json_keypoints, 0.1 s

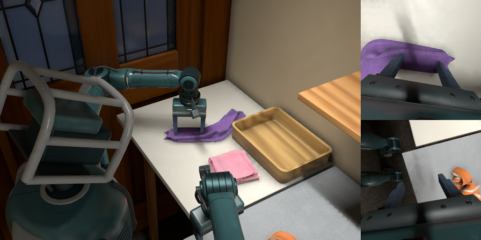R 344 -75 956, 12 24 -96, 96 21 17, 80. L 424 417 854, 0 1 -100, -96 30 1, 80. Base. Camera 107 -611 1731, 21 76 -61, 96 -27 0
{"right": {"points": [329.3, -104.0, 1071.7, 295.5, -85.0, 947.5, 392.0, -64.2, 964.9]}, "left": {"points": [424.6, 415.8, 973.6, 376.4, 432.2, 853.9, 472.3, 402.4, 853.3]}, "base": [0.0, 0.0, 0.000]}

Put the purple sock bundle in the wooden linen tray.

{"right": {"points": [329.3, -104.0, 1071.6, 295.6, -85.1, 947.4, 392.0, -64.2, 964.9]}, "left": {"points": [424.5, 415.8, 957.6, 376.4, 432.2, 837.8, 472.3, 402.4, 837.3]}, "base": [0.0, 0.1, 0.000]}
